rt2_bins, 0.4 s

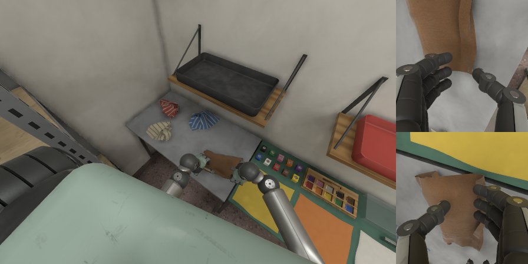R 458 -67 65, 32 7 -95, -95 -3 -32, 34, tips 0 -27 145, 23 24 147, 0 25 146, -23 25 147. L 425 127 65, 41 -13 -90, -89 15 -43, 30, tips 0 25 145, 23 -23 147, 0 -23 146, -23 -23 147. Base. Head 23 54. Camera 119 26 840, 54 23 -81, 39 -92 0

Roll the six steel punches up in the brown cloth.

0 166 129 123 119 167 145 181 128 128 128 128 128 128 128 128 128 128 128 128 128 129 128 128 128 128 193 128 128 128 128 128 128 128 128 128 128 128 128 128 128 128 128 128
